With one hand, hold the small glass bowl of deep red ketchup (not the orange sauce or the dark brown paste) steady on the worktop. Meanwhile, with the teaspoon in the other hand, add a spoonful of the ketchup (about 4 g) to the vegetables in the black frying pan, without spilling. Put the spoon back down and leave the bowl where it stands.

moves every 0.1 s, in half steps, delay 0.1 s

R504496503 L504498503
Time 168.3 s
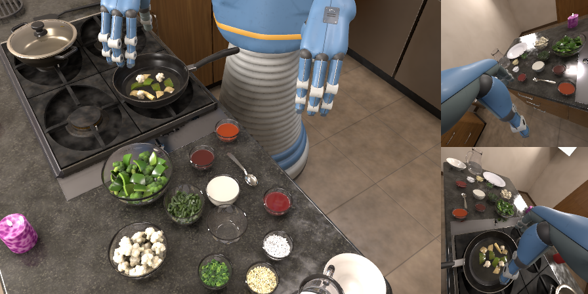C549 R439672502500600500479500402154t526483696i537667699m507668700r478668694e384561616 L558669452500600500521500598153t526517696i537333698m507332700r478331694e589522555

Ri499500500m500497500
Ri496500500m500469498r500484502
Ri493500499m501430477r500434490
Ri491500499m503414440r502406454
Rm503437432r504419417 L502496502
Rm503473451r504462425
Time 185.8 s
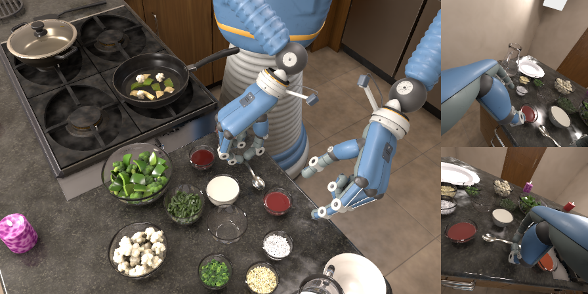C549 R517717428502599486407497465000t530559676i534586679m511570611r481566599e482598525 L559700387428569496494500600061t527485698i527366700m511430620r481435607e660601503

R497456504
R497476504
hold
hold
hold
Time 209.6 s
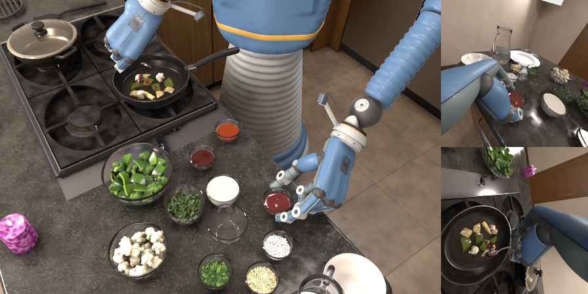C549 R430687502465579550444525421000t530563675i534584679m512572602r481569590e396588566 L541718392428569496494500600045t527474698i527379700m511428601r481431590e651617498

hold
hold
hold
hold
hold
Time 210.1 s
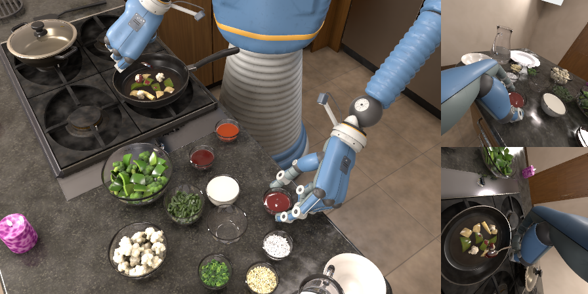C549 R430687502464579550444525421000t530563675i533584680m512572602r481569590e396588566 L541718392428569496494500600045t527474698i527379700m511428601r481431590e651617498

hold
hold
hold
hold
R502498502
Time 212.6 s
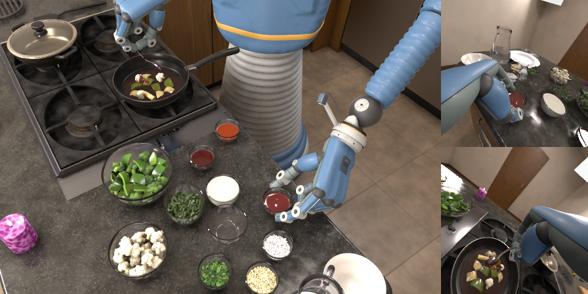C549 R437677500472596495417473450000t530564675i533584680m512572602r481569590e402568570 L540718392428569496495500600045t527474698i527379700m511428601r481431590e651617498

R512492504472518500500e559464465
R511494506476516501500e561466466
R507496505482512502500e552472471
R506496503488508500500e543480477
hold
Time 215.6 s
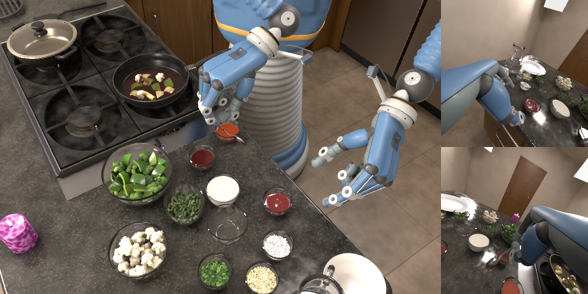C549 R500690434474592472420463453000t530564675i533584680m512572602r481569590e472583529 L568700396428569495493501600062t526485698i526366700m511430619r481435606e673600508

R553528436496492499500
R542532443
R535534450
R526534459
R520532468
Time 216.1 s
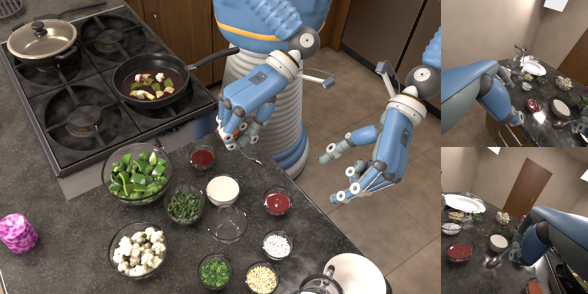C549 R513698419475593471421463451000t530564675i533584680m512572602r481569590e486596526 L571698396428569496494500600062t526485698i526366700m511430619r481435606e675598510

R513528479
R508522487
R503514494
R500508498
hold
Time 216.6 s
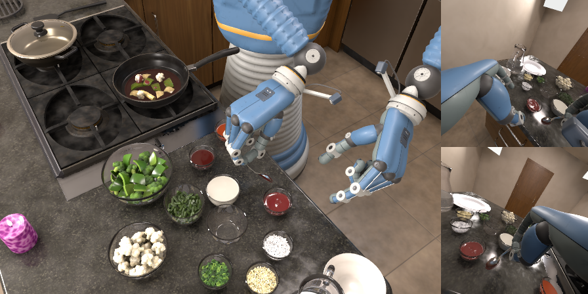C549 R517705413476592470421463451000t530564675i533584680m512572602r481569590e493605525 L571698396428569496494500600062t526485698i526366700m511430619r481435606e674598510

hold
hold
R496496503498500498500
hold
R497498506496500499500
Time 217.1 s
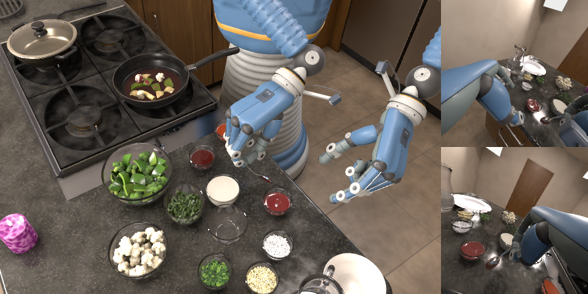C549 R517705413476592469421463451000t530564675i533584680m512572602r481569590e492606525 L571698396428569496494500600062t526485698i526366700m511430619r481435606e674598510

R499500510494500501500
R500502516486502500500
R499506522476504501500
R501508526470506500500
R500514530466506502500e516544498
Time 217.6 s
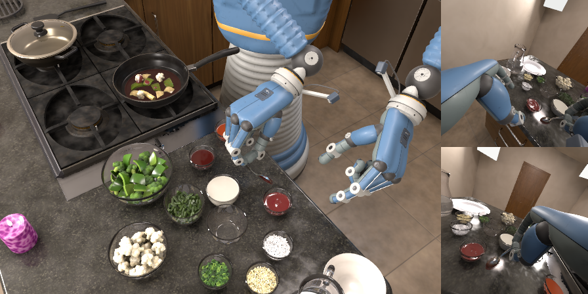C549 R517706414476589461421459455000t530564675i533584680m512572602r481569590e492605525 L571698396428569496494500600062t526485698i526366700m511430619r481435606e674598510

R500514530466506502500e509564495
R500518530464506501500e509576495
R499518526464508501500
R501520526464508501500
R501522524464508501500
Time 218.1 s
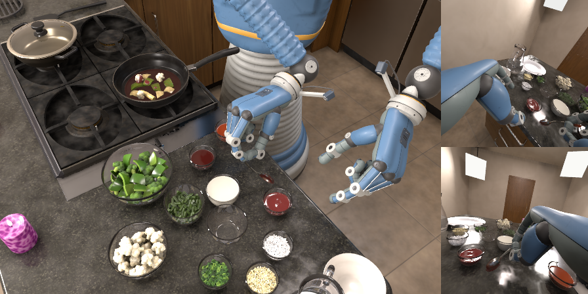C549 R517709419473575439420448471000t530564675i533584680m512572602r481569590e492613524 L571698396428569496494500600062t526485698i526366700m511430619r481435606e674598510

R503522525464506501500
R501522522466506502500
R499522520471506502500
R500522516480504501500
R501520510488502500500
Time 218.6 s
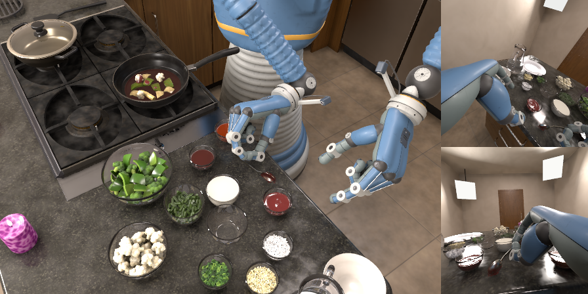C549 R517713422470556423419442490000t530564675i533584680m512572602r481569590e499627526 L571698396428569496494500600062t526485698i526366700m511430619r481435606e674598509

R499520506
R499518504t501507497i502492494
R497516504
R497510504
R497504504i502491494
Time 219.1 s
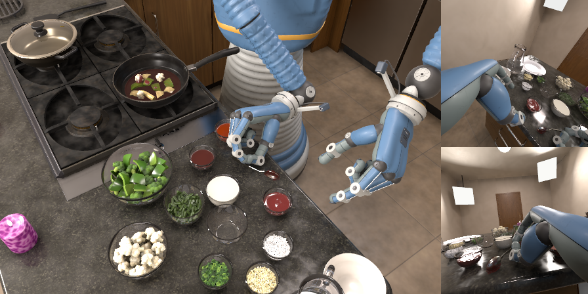C549 R518718423469551420419441494000t530565674i534584679m512572602r481569590e502634527 L571698396428569496494500600062t526485698i526366700m511430619r481435606e674598509

R497500504
hold
hold
hold
hold
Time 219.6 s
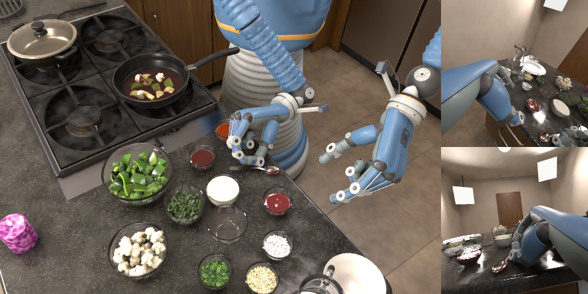C549 R518719423469551420419441494000t530565674i534584679m512572602r481569590e502635528 L571698396428569496494500600062t526485698i526366700m511430619r481435606e674598509

R496496503
hold
Rt500503499i500495497m500501496r500502497
Rt500498501i500500499
Rm499499502r500499502
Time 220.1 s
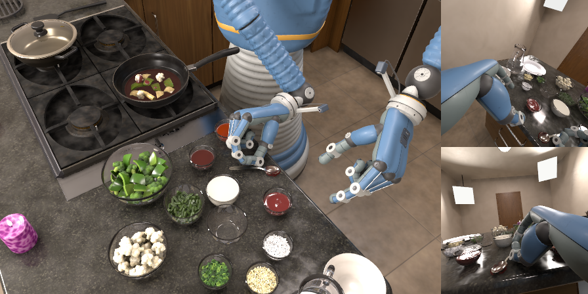C549 R517719423469552420419442494000t530564674i534584679m512573601r481569590e502635527 L571698396428569496494500600062t526485698i526366700m511430619r481435606e674598509

Rm499498507r500497505
Rt500499500m500498508r500497507
R497492504m500499506r500498505
R497484504m500499504r500499504
R497472504
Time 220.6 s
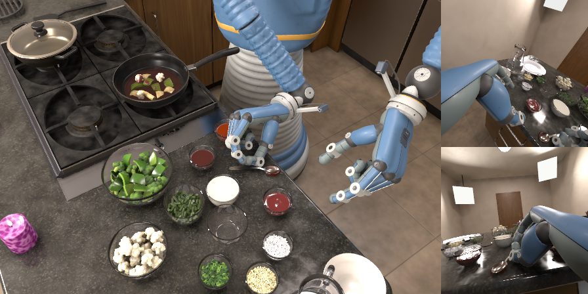C549 R517719423469552420419442494000t530562675i534585679m511571606r481567595e502635527 L571698396428569496494500600062t526485698i526366700m511430619r481435606e674598509

R497458504m500500502
R497440504t499495501i499505500m500500503r500499503
R499428508t500487501i498515500m500500503r500499507
R502414516t500480504i497522501m500500503r500499508
R503408525t500484501i497519500m500500504r500499507
